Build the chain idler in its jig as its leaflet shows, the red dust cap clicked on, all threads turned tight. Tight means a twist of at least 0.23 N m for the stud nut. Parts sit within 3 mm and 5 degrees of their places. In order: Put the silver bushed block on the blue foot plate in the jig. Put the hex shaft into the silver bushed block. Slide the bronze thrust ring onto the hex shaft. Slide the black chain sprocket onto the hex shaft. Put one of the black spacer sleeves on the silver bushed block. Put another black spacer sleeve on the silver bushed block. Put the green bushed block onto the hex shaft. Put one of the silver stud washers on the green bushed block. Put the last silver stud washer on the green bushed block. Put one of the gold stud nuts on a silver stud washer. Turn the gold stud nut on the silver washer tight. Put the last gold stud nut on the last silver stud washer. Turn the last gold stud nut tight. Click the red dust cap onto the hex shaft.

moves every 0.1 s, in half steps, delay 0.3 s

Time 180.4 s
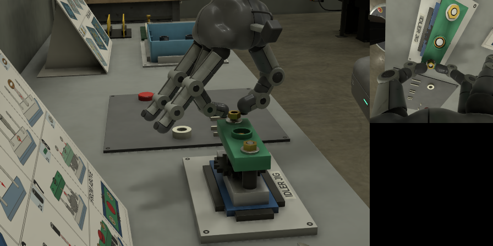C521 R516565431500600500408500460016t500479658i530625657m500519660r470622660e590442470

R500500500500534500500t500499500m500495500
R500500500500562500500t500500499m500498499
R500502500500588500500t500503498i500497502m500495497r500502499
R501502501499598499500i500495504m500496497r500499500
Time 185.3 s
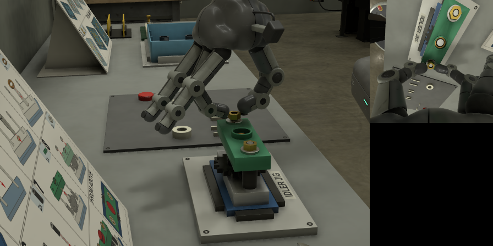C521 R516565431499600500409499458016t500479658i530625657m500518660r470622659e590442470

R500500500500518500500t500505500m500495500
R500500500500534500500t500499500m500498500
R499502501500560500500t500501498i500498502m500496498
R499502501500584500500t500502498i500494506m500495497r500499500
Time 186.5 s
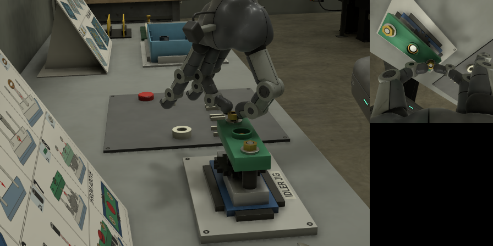C521 R516565431500600500442500581010t500481658i530610669m500514660r470610669e591442468

R501502501500594500500r500494504
R501502501500596500500i500502498r500492505
R501502501500596500500
R501502501500594500500
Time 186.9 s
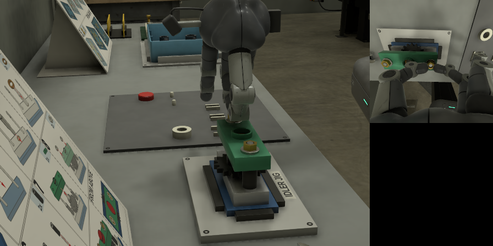C521 R517565432500600500510500599010t500481658i530607671m500514660r470609669e591442468

R500502500500594500500r500497501
R500502500500594500500
R500502500500582500500i500505497r500497501e505502488
R500500500500546500500r500496502
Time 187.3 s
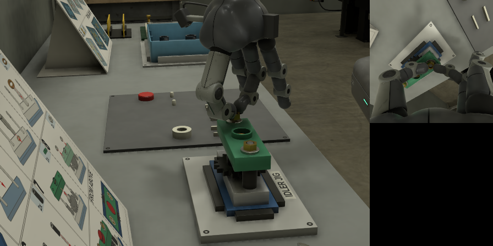C521 R517565431500600500575500567009t500481658i530602674m500514660r470601674e592442468

R500500500501514499500r500495502
hold
hold
R501500501499496501500t500504498m500494497
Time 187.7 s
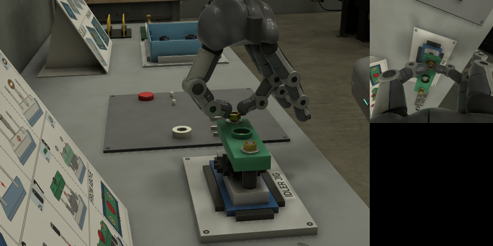C521 R517565431500600500594500533009t500481658i530606672m500514660r470597675e592442466

R500500500499492501500t500501499i500499500m500498499r500501500
R500500500500482500500t500499500m500501500
R500500500500468500500t500497500m500503500
R499502501500440500500t500497500i500504498
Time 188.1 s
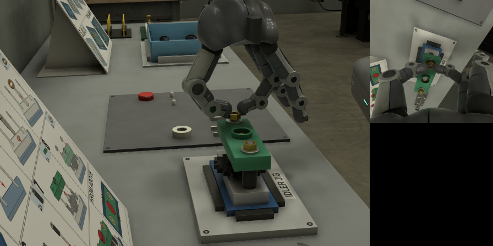C521 R517565431500600500593500536009t500481658i530606672m500514660r470595676e593442466

R500500503500416500500t500498500i500508495m500504500r500504498
R499500501500406500500i500514490r500516491
R499500501500406500500i500510493r500517490
R499500501500406500500t500501500i500515489r500516490
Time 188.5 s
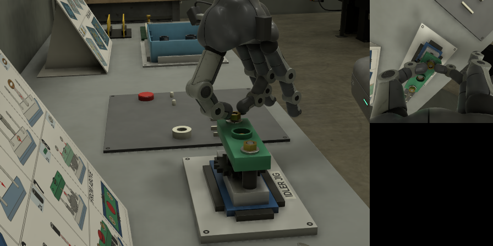C521 R517565432500600500569500572015t500479658i530603674m500517660r470596676e592442467

R500500500500406500500r500514489
R500500500500406500500i500510492r500511491
R497500500500406500500i500505496r500508494
R497500500500404500500i500505496
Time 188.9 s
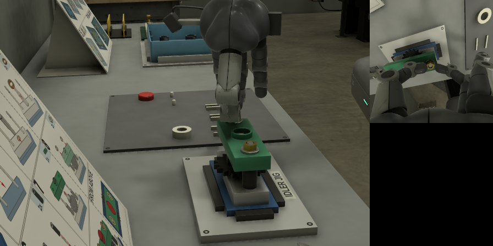C521 R517565432500600500504500600016t500479658i530616665m500519660r470616664e591442468

R500500500500406500500i500505496
R500498500500406500500i500505496
R500500500500406500500
R499500499500406500500i500502498
